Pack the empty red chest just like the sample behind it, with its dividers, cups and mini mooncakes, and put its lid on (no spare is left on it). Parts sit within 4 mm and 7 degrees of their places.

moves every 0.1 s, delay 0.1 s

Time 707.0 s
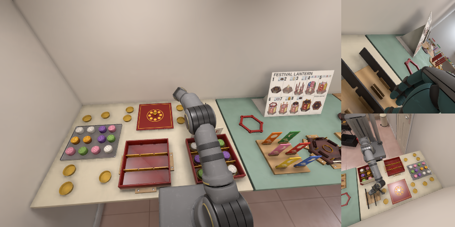C547 R544659403512599501598488516014t513526604i518553605m503553605e523584323 E495548

hold
hold
hold
hold
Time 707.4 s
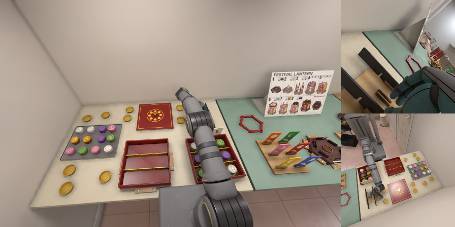C547 R547663406512599501599488509014t513526604i518553605m503553605e525594327 E495548

R499509499t500498500i500501500m500502500
R499518499
R499523499
R500519500
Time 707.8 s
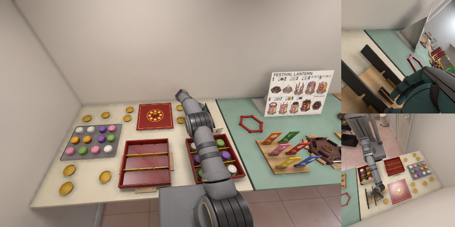C547 R547667406512599501599488510017t513525604i518554605m503554605e524595327 E495548

R500512500
hold
hold
hold
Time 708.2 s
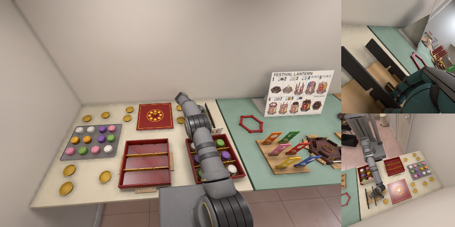C547 R547671406512599501599488510017t513524604i518554605m503554605e524598328 E495548

Rt500503500i500497500m500498500
Rt500505500i500494500m500496500
Rt500505500m500496500
Rt500505500i500494500m500495500
Rt500505500i500494500m500495500
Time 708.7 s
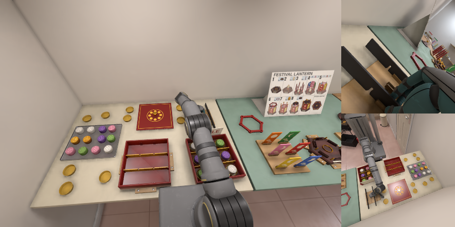C547 R547671406512599501599488510009t513529605i518549606m503551605e524598328 E495548

Rt500505500i500494500m500495500
Rt500505500i500495499m500495500
Rt500500499i500498499m500495500
Rt501507498i499494498m501499499
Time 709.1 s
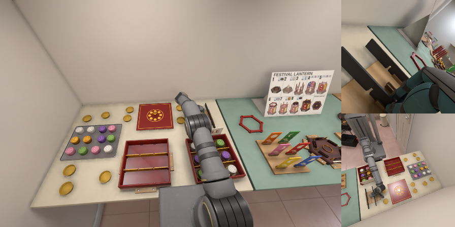C547 R547671406512599501599488510000t513532605i518544606m503545605e524598328 E495548

Rt502518492i498487495m501497497
Rt503528486i498481491m501494495
Rt504529485i499479490m500492496
Rt504527486i500479489m500492496
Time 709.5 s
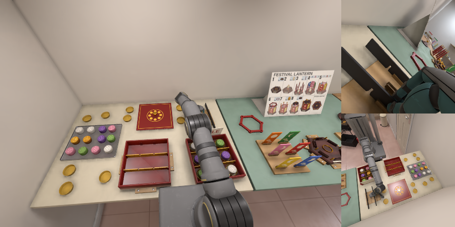C547 R547671406512599501599488510000t512534604i516544606m504545604e524598328 E495548

hold
hold
Rt506527486
hold
hold
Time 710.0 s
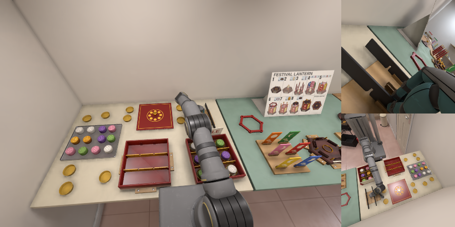C547 R547671406512599501599488510000t512534604i517543606m503545604e524598328 E495548

hold
hold
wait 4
R498486497500498500500
R495473495500495500500
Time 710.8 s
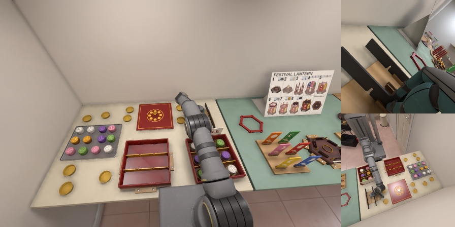C547 R547670406512599501599488510000t513534604i517543606m503544604e524597327 E495548

R488466489500488500500e497450485
R482470483500482500500
R478476478500478500500
R476482476500476500500
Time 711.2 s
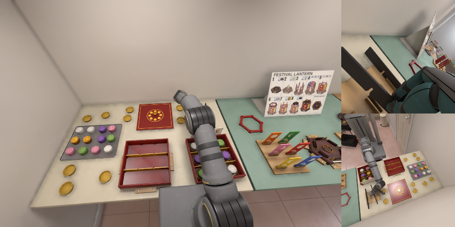C547 R542661402512599504596487524000t513534604i517543606m503544604e523584323 E495548

R476486476499476500500
R476489476499476500500
R476490477499476500500
R476492477499476500500
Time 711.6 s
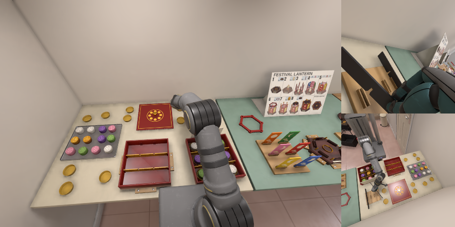C547 R534656394511599507585487551000t513534604i517543606m503544604e521569314 E495548

R476492477499476500500
R476493477499477500500
R476494477500477500500
R476495477500476500500
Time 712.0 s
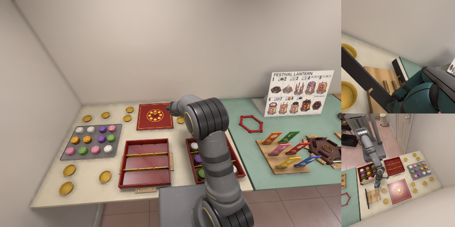C547 R524653386509599510565487575000t513534604i517543606m503544604e520558303 E495548

R476496477499476500500
R477496478499476501500
R477496478499476501500
R477496478500476500500
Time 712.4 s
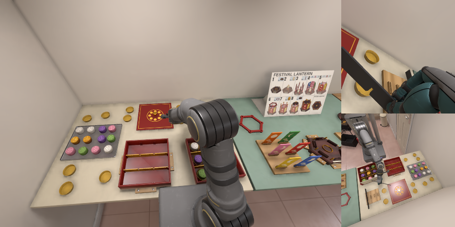C547 R517652379506599511544487589000t513534604i517543606m503544604e521554297 E495548

R476497477500476500500
R476497477500476500500
R476498477499476500500
R476498478499476500500
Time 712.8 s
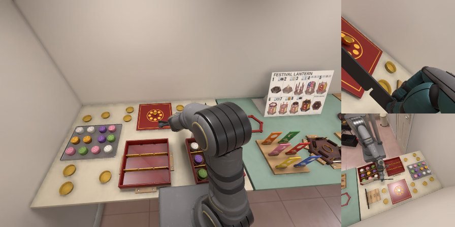C547 R507651370503599513514487598000t513534604i517543606m503544604e523550289 E495548

R477498478499476500500
R477499478500476500500
R477499478500476500500
R476499478500476500500
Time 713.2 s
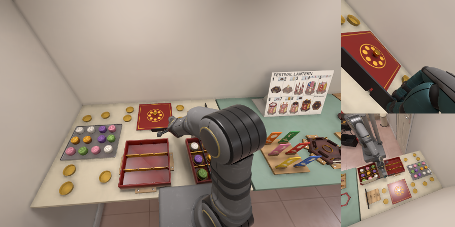C547 R500650364500599513489487599000t513534604i517543606m503544604e525548286 E495548

R476499478499476500500
R476499478499476500500e518499499
R477501479499477500500e522500504
R479500481500478501500e528502509
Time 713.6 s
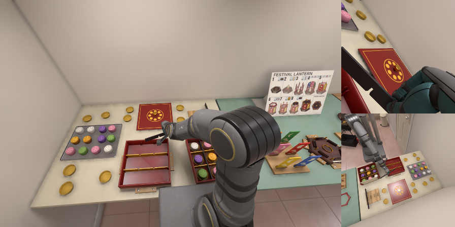C547 R490650355497599512459488590000t513534604i517543606m503544604e531547284 E495548

R478500481500478501500e531504513
R477499480500477501500e534507516
R475499480500476501500e533509518
R475499479500475501500e530511519
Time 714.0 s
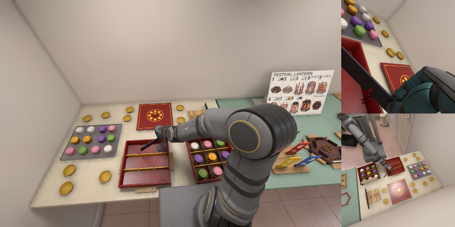C547 R484651349494599510439488579000t513534604i517543606m503544604e539548287 E495548

R475500479500475501500e526513520
R476501479500476501500e522514520
R476502479500476501500e517515521
R476503479500476500500e512515521
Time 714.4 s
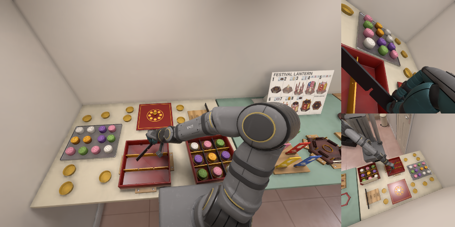C547 R475651341491599509419488558000t513534604i517543606m503544604e547551293 E495548

R476504479500476500500
R475505478500476500500
R476507478500476501500
R476508478500476501500
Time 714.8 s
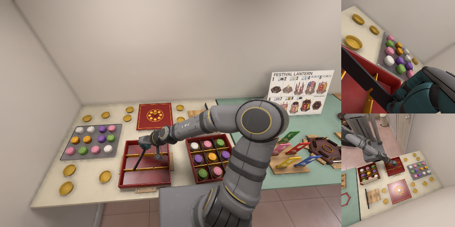C547 R466652334489599506406488533000t513534604i517543606m503544604e550556300 E495548

R479511481500478501500
R482513484500482500500
R489512489500488500500
hold
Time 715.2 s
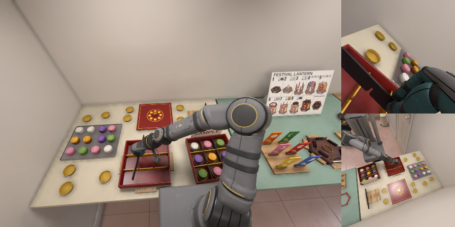C547 R459656327487599503401487509000t513534604i517543606m503544604e548561308 E495548

R499502498
hold
hold
R500501501500497500500
R500502501500494500500
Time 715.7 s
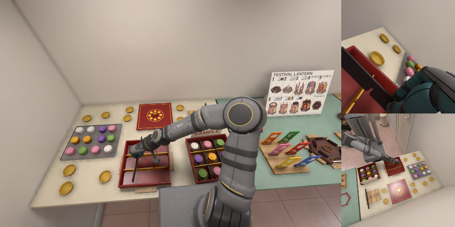C547 R458658326487599503401487505000t513534604i517543606m503544604e547563310 E495548

R500503502500491500500
R500503501500491500500
R500505501500493500500
R500507500
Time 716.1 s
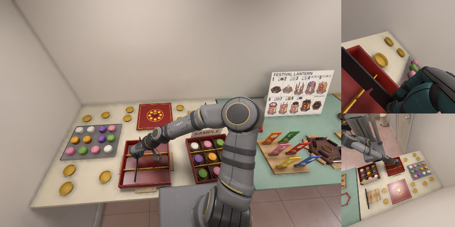C547 R458659327487599502401487496000t513534604i517543606m503544604e547565311 E495548

R501507499
R501506499
R501503498
R501501497e496497498
